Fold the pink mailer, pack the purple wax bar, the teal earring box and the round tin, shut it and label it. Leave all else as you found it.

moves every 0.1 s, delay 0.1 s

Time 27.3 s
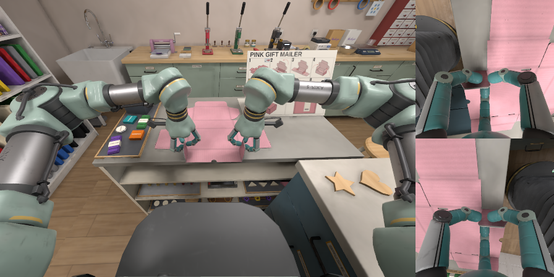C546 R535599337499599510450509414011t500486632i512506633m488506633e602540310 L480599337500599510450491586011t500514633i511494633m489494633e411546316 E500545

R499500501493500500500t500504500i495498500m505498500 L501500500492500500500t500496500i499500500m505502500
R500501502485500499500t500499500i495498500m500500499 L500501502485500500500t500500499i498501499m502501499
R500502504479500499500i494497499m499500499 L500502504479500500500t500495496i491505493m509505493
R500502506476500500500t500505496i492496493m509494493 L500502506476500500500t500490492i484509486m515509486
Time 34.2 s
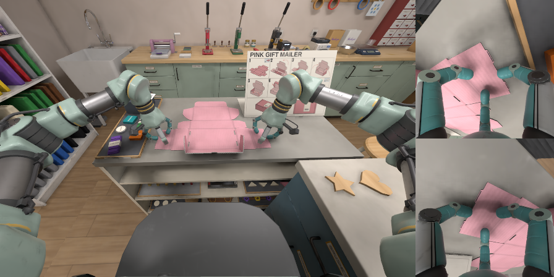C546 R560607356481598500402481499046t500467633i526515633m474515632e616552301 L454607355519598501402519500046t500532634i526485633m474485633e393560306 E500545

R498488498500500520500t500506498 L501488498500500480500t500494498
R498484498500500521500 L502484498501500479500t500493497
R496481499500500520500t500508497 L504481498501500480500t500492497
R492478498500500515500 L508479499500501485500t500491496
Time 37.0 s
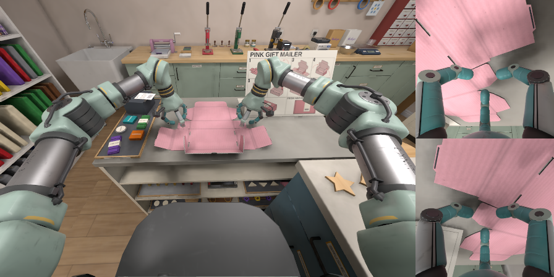C546 R544604378481598500402481499044t500470633i526515633m474515632e591549316 L469604377520598500402520499044t500530633i526485633m474485633e417555319 E500545

R499509498 L502509499
R498512498 L503512499
R497510499 L505509499
R495506499 L507505499
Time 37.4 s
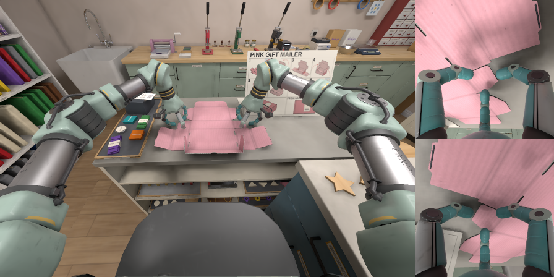C546 R544606378480598500402480499044t500470633i526515633m474515632e591551316 L470606377520598500402520499044t500530633i526485633m474485633e418556319 E500545

R492502499 L509502499
R490500498 L510500499
R490500498 L509500499
R492498499 L507497499
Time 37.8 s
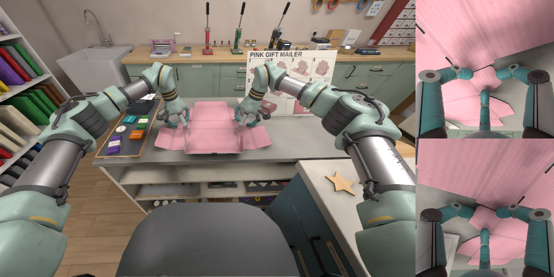C546 R542608378481598500402481499044t500470632i526515633m474515632e590552317 L472608377519598500402519499044t500531632i526485633m474485633e420557320 E500545

R494495499500500500500 L506495499t500498500
R495493499t500503500 L505493498t500496500
R495490498t500505499 L504490498
R494487498t500507498 L505487498t500493498
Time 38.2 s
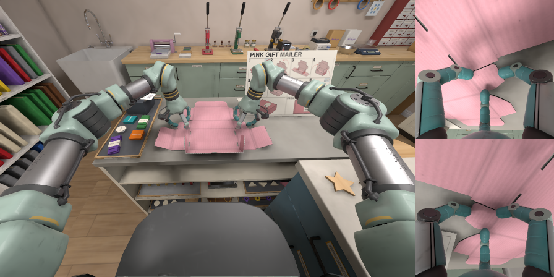C546 R541607378481598500402481499047t500465634i526515633m474515632e588551317 L473607377519598500402519499047t500535634i526485633m474485633e421556320 E500545

R493485497t500508497 L506485497t500492498
R491484497t500509497 L508484497t500491497
R489484497t500510496 L511484497t500490496
R486484497t500511495 L513484498t500489495
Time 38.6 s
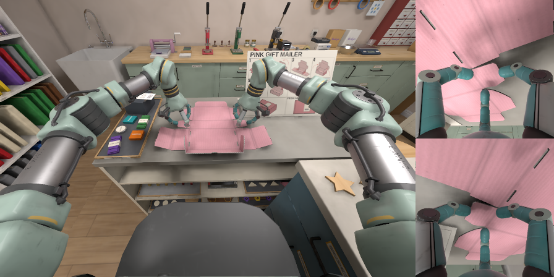C546 R540603378482598500402482499048t500465635i526515633m474515632e588549317 L474603377519598501402519499048t500535635i526485633m474485633e421554320 E500545

R483485497t500512495 L516485498t500488495
R480487497t500512495 L520487498t500487495
R477490497t500511497 L523490498t500488496
R476494498t500508499 L525493498
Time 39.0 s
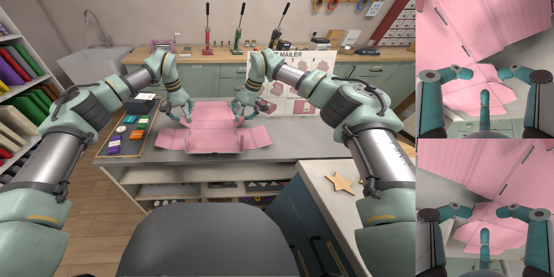C546 R537597379482598501402482499044t500470630i526515633m474515632e585545319 L477598378519598501402519499045t500531631i526485633m474485633e424550321 E500545

R476497498t500503503 L524497498t500496502
R477499498500500504500t500498505 L523499498499500497500t500501505
R477501498500500507500t500494506 L522501498500500494500t500505506
R479504498500500510500t500491507 L521504498500500490500t500508507
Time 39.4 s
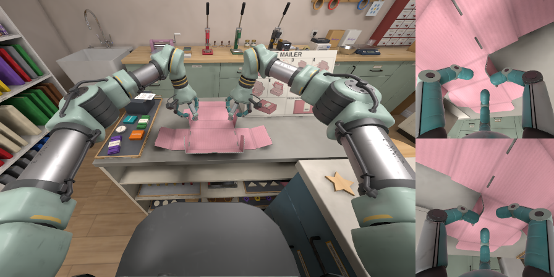C546 R530595378481598500402481499037t500481626i526515633m474515632e580544320 L484595378520598500402520500037t500519626i526485633m474485633e430549322 E500545

R481507498500500511500t500489508 L520507498500500488500t500510507
R482508498500500512500t500492505 L518507499500500487500t500508504
R485507498500500513500t500495503 L515507499500500488500t500506502
R487508497500500512500t500497501 L512508498501500488500t500504501
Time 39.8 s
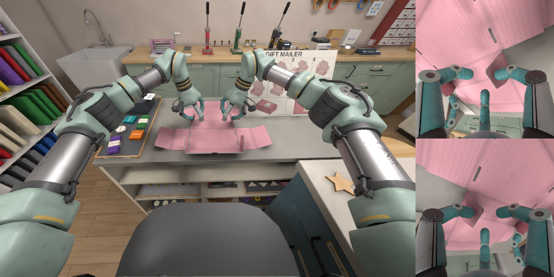C546 R523597378470595500405470499044t500470634i526515633m474515632e581548320 L491597377530595500405530500043t500529634i526485633m474485633e430553322 E500545

R489509498500500511500t500498500 L510509498500499490500t500503500
R490510498t500499499 L509511499500499493500
R491512498 L508511499500500496500t500501499
R493511498t500501499 L507512499t500500499
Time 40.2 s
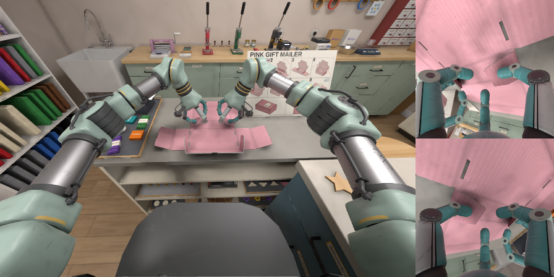C546 R519600378459591500409459499046t500467635i526515633m474515632e582554319 L495600377541591500409541499046t500533634i526485633m474485633e429560322 E500545

R494510498500500500500t500501499 L505509499500500500500t500499499
R499500499500500494500t500502498 L500500498500500506500
R506491499500500487500 L494491498500500513500t500498500
R516484499501500482500 L484485498500500518500
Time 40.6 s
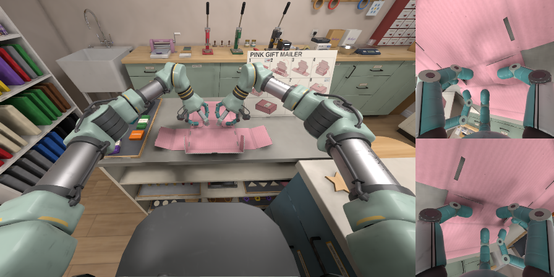C546 R517604377459591500409459499045t500468633i526515633m474515632e581556320 L497603377541591500409541499046t500532633i526485633m474485633e430562322 E500545

R525485499501500481500t500501500 L475485498500500519500
R531493499501500481500 L468493498500500519500
R532501499500500482500 L467500498500500518500t500499500
R524504499500500487500 L475503499500500513500
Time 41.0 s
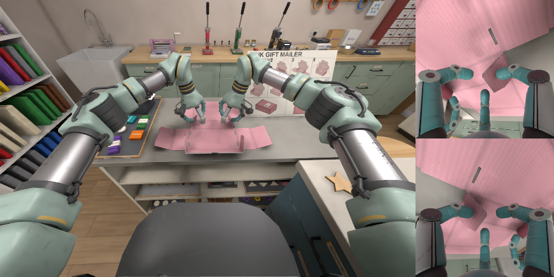C546 R524600378478598500402478499044t500470632i526515633m474515632e579547320 L490600377522598500402522499045t500531633i526485633m474485633e433552323 E500545

L486502499
hold
hold
hold
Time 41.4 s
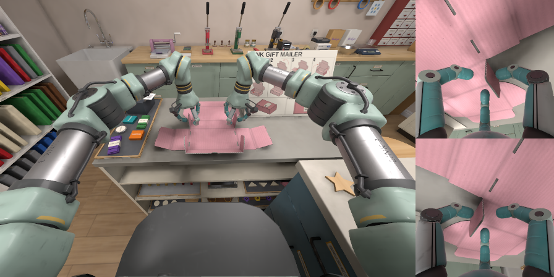C546 R530601378489599500401489499044t500470632i526515633m474515632e579545320 L484601377511599500401511499044t500530633i526485633m474485633e432550322 E500545

hold
hold
R506484499501495498500 L495485499501506502500
R511471499501489497500 L489472499501512503500
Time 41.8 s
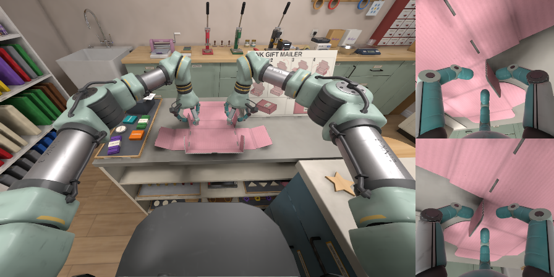C546 R530601378489599500401489498044t500470632i526515633m474515632e578545320 L484601377511599500401511500044t500530633i526485633m474485633e432549322 E500545

R514465499501484496500 L487465498501516504500
R512470497501480496500t500505500i497498500m503498500 L487470497501519504500t500495500i496502500m504502500
R508481495500472497500t500506500i496497500m504497500 L490481495500528503500m505502500
R505490494498462498500 L493490495498538502500i496503500
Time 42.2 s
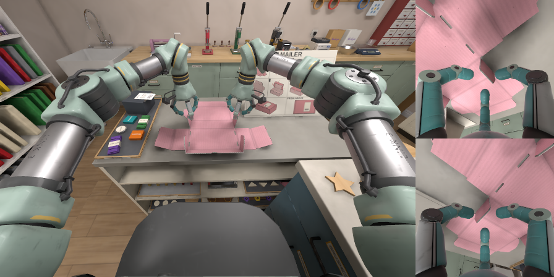C546 R535592378493600500402493480041t500472632i525514633m475514632e578538319 L480592377507600500402507518040t500527633i525486633m475486633e432542322 E500545

R504497493497455499500t500501499i498499499m502499499 L496496493496545501500t500498499i497502499m503501499e513496501
R502499492496452499500t500504498i493496496m507496496 L499498492496548500500t500495497i493504496m507504496e515496502
R501499492496451499500t500499500i497499499m502499499 L500500492496550500500t500500499i498501499m502502499
R499501493496453499500t500503499i494497498m506497498 L501501493496548500500t500498499i495503498m506503498
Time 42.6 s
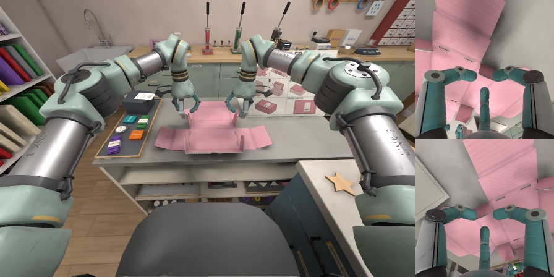C546 R536591376496600494422493437030t500477631i520511631m481511630e576535319 L478590375504600493421507561028t500523631i519489631m481489631e434539321 E500545

R499507495497465500500t500504502i498499503m501499503 L500507495497535500500t500498502i498501502m502501502
R499514497t500503501i498499502m502499502 L500514497m503501502
R499521498499492500500t500503501i498499502m502499502 L500521497t500497501i498501502m502502502
R499521499t500504500i496498500m504498500 L501522498t500496501i497502501m504502501
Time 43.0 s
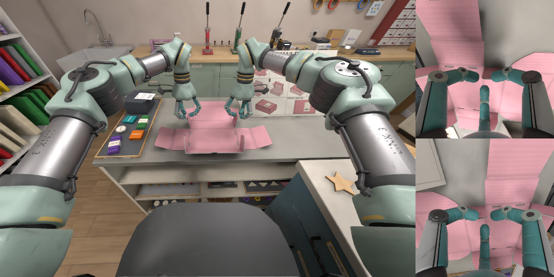C546 R536593375499599490450491414024t500480632i517510632m483510632e573534320 L478593374501599489449510585023t500521633i517490632m484490633e438538322 E500545

R498516498i496497500m504498500 L502516498t500496500i496502500m504503500
R497508498t500504500i496497500m504498500 L503508498t500495500i496502500m505503500
R496502498t500504500i496497500m504498500 L504502498t500495500i495503500m505503500
R496499498t500504500i496498500m504498500 L504499498t500496500m505503500
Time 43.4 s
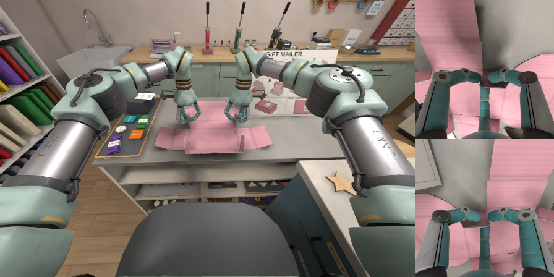C546 R535599375500599489451491413014t500484632i513507633m487508632e573538320 L479598374501599489449510586013t500516633i513492633m489494633e437542322 E500545

R497499498t500504500i495498500m504497500 L503499498t500495500i496503500m505503500
R498499498501500500500t500504500i495498500m504497500 L501499498501500500500t500495500i495503500m501500500
R499501497508500500500t500504500i495497500m504497500 L500501497508500501500t500495500i500500499m500500499
R500502495515500500500t500501499i497498498m503498498 L499502495515500501500t500494499i500499499
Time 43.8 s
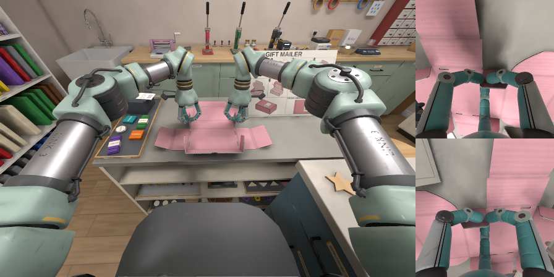C546 R534599375500600490451491413005t500489633i509505633m491505633e572538320 L480598374501599490449509586005t500511634i509495634m491495634e438542322 E500545

R501502493521500500500t500506495i490494491m510494492 L500502493521500501500t500494499
R500502491524500501500t500511491i484492485m516491485 L500501491524500500500t500494495i491505495m509505494
R500501490525500501500 L501501491525500500500t500491491i484509488m516509487
R499501490525500501500t500511491i485496488m517491485 L500501490525500499500t500487488i481511484m521512482
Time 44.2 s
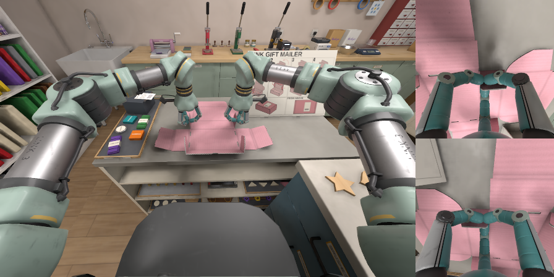C546 R534599374500599513451511413002t500490631i506501631m491505632e584538318 L480599373499599512449489586002t500507633i507496631m490494633e428543321 E500545

R499501489523500501500t500512491m518490484 L501501489523500499500
R499502488521500501500i485496488 L500501488521501500500t500487489
R500503487517500501500 L500502487517501500500
R500503487514500500500i484494486 L500503487514501500500
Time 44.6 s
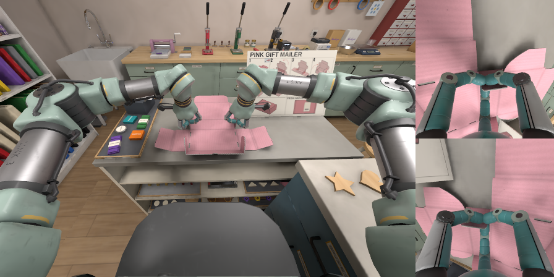C546 R534599372499593538451532419001t500490631i506501631m491505632e594540314 L480599371500593537449468580001t500508633i506498631m490495632e417545319 E500545

R500503489509500500500 L500503490509500500500
hold
L500502497
hold
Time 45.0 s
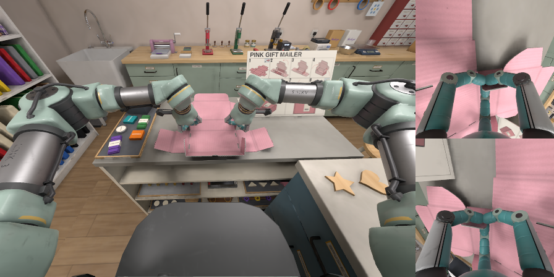C546 R534599369499588547451541423001t500490631i506501631m491505632e598541312 L480599369500588547449460576001t500508632i506498631m490495632e414546318 E500545

hold
R501503496 L501502496
R502503494 L502503493
R502503490 L502503490
R502504488 L501504488
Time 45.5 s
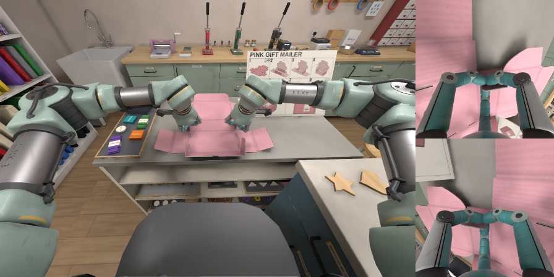C546 R534599369499588547451541423001t500490631i506501631m491505632e599541312 L481599368500588547449459576001t500508632i506498631m490495632e414546318 E500545

R502505486498499500500 L501505486498500501500
R501507485495499499500m518491485 L500507485495500501500
R501511484492500499500 L500510485492500500500
R501514484489500499500 L500514484489500500500
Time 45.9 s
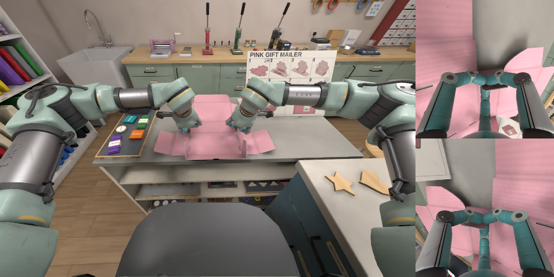C546 R535599365498588547451540422001t500490631i506500630m491504632e600541311 L481599365500589546449460576001t500508632i506498631m490496632e414546318 E500545

R501519485487500499500 L499519485487500500500
R501523486486500499500 L499523485486500501500
R501526488486500499500 L499526488486500501500
R501526493488500499500 L499527492487500501500t500487491
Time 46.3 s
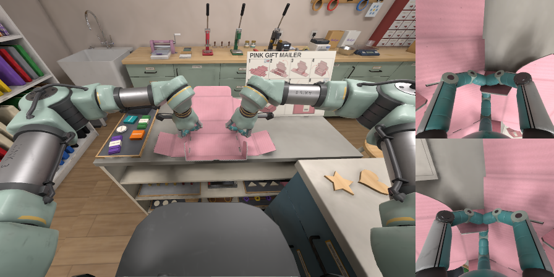C545 R535602361499593537451532419001t500491630i506500630m490503631e600541313 L481601361501593537449469580001t500508631i505499631m489497632e414547319 E500545

R501522498491500500500 L499523498
hold
hold
Rm518490484
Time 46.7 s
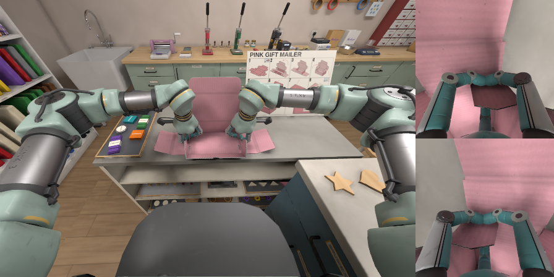C546 R535608359499596527451523416001t500491630i505501630m490505632e599544312 L481608358500596527449477583000t500507631i505498631m489496633e415550318 E500545

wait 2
L500500498t500490493i487506488m519509485
L500499498t500500498i497500495m508503493
L500498498t500511503i510493501m496496499
Ri485494487 L499498498t500515502i514490502m491493500
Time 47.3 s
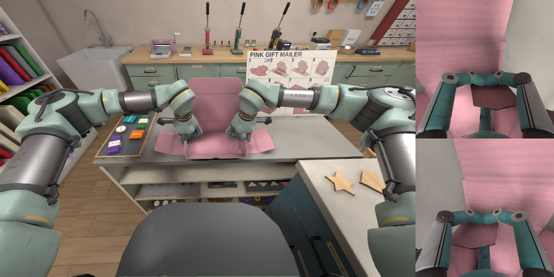C546 R535608358499596526451522416001t500491630i505501630m490505632e599544312 L481608357500596527449477583001t500508631i506498631m490496633e415550318 E500545

Li513491503m489492501
L498496497t500503500i506495502m496497501
L498491494t500504500i508495502m495497501
R500503498 L498484491t500501500m499499500
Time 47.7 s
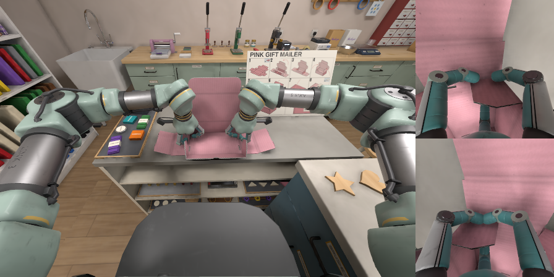C546 R535608358499596527451522416001t500491630i505501630m490505632e599544312 L481607357500597526449477583026t500522633i517490631m481489632e414550318 E500545

R500504498 L497473489i503498501
R500505498 L496464489i499501500
R500506498499500499500 L496459489
R500507498 L497459489499501497500t500495500i496502500m503502500
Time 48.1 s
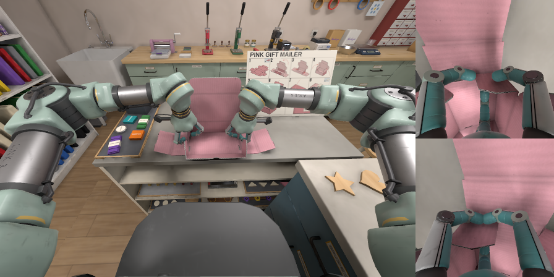C546 R535608358499596527451523416001t500491630i505501630m490505632e599544312 L480601354500597526449477583031t500523633i522487633m480488632e413545317 E500545

L503465482497504481500t500488500i490506500m510506500
R500507498 L509472473495508462500i489506500
L515479462494510448500t500498498i494503497m505503497
L518482455494511441500t500500499i497501500m502501500
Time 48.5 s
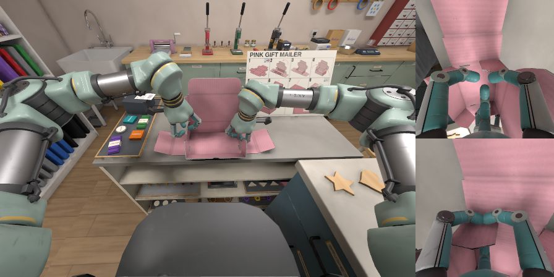C546 R535608359499596527451523416001t500491630i505501630m490505632e598544313 L481589349516596523449488585014t500513633i514492633m487492633e405544314 E500545

L518486456494511440500t500498498i496503497m504502498
R500507498 L515491463494510440500t500500501i499501501m500500502
L508503476496509446500t500499499i497502498m503502498
L502514488498506454500t500494497i491505494m509505494
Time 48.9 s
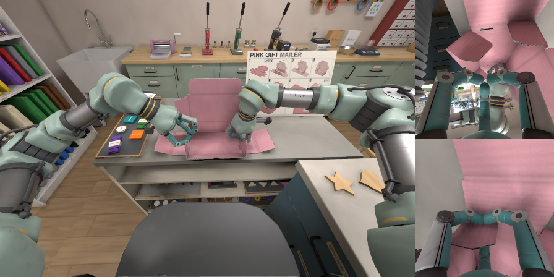C546 R535608359499596526451523416001t500491630i505500630m490505632e599544313 L489584335573567511465523591007t500512631i509495631m490494631e388572301 E500545

L498518499499503468500t500499500i499500500m501501500
L498515506t500497499i496502498m504503498
L499508511t500502503i502497503m498498503
L500501514t500501502
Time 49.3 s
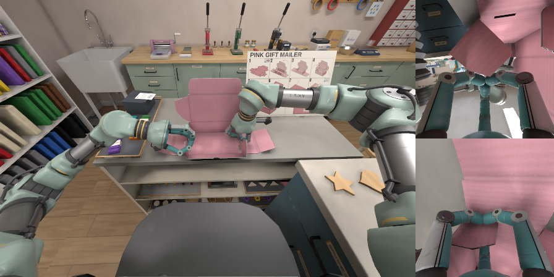C545 R535608359499596526451523416001t500491630i505500630m490505632e599544313 L490587333594532505482536592002t500510631i507496630m493496631e385594287 E500545

L500498515
L501496515i502500501
L501497516
L502498517
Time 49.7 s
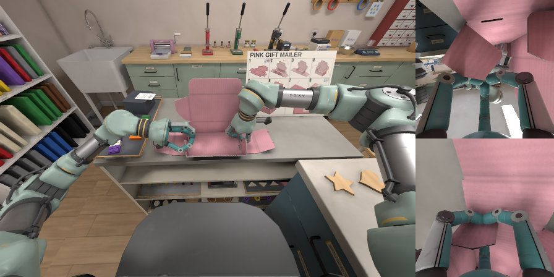C545 R535608359499596526451523416001t500491630i505500630m490505632e599544313 L490587337595530505483537591005t500511633i508493633m491495633e387595289 E500545

L502500519i502502500
L502501519
L502503518
L502504517i502503500
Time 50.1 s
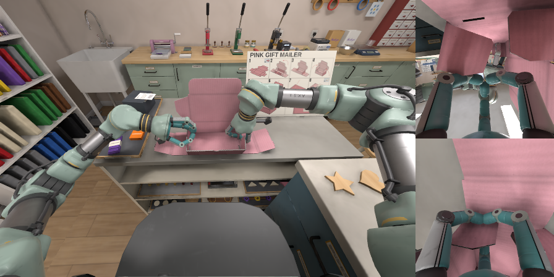C545 R535608359499596526451523416001t500491630i505500630m490505632e599544313 L490587343595531505483537591006t500511633i509493632m491494633e390594292 E500545

hold
L501503507i503504501
hold
Li504504501
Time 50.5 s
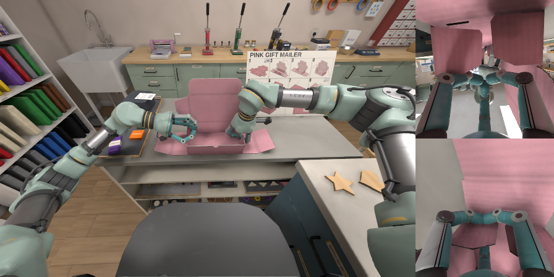C545 R535608359499596526451523416001t500491630i505500630m490505632e599544313 L491588347595531505483537591006t500511633i508493632m491494633e392594294 E500545

hold
hold
L501503501500500500500
L501504503499500500500
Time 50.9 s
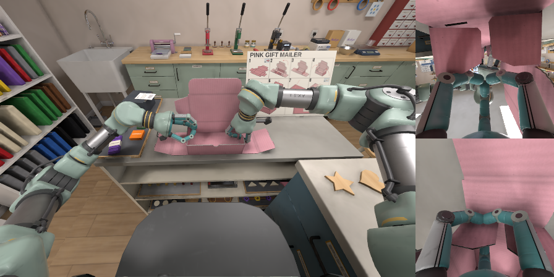C545 R535608359499596526451523416001t500491630i505500630m490505632e599544313 L491588348595531505483537591005t500511633i509494633m491494633e392593294 E500545

L501506504497500499500i504503500
L501508503495500499500
L501510501494500499500i505503501
L501512500494500500500
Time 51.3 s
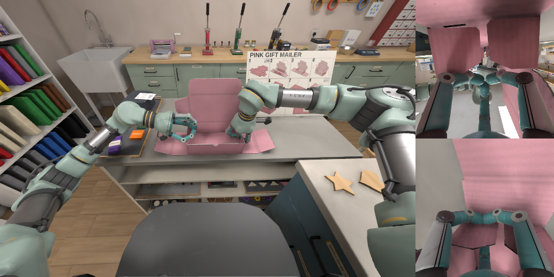C545 R535608359499596526451523416001t500491630i505500630m490505632e599544313 L491588349595531504483540590005t500511633i508495632m491494633e393594295 E500545

hold
Li509503503
Li510502504
L501509498499500499500i511502504
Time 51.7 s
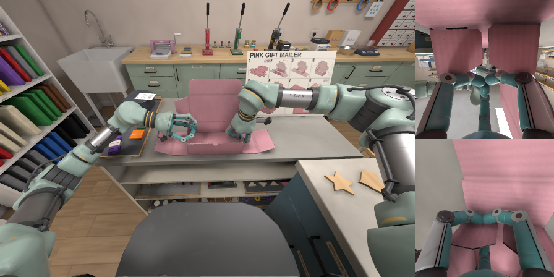C545 R535608359499596526451523416001t500491630i505500630m490505632e598544313 L490589350595531503483544588003t500510632i506495631m491494633e393593296 E500545

hold
Lt500502501i512502504
R500505498t500509494i488496489m516491487 Li513502504
R500501498t500500499i498501496m506497494
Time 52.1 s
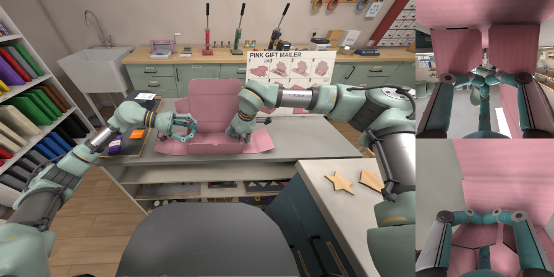C545 R535608359500596526451523416001t500491630i505500630m490505632e598544313 L490589350595532503482544588003t500510632i506495631m491494633e393593296 E500545

R500499498t500490503i510508501m494504499 Lt500503501i514502504
R500498498t500486504i514511503m490507501 Li514502504
R501498498i516512504m488508502 Li514502504
R502498498t500494500i514511504m492505502 L502509497t500503502i514502504
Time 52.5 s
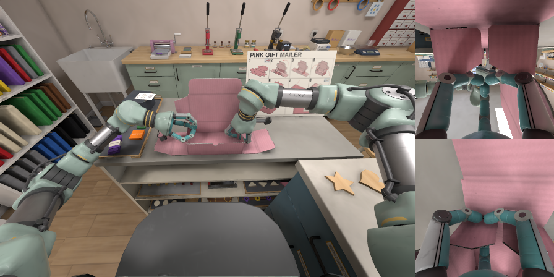C545 R535608358499597526451522416013t500483632i510504629m487507631e598544313 L490589349595532503482544588004t500510632i507495632m491494633e393593296 E500545

R503496496t500497499i512510503 Li515502504
R503489492i510508503
R503479490t500496500i511508503m498501500
R504466489t500497500i507504502 Li515503504
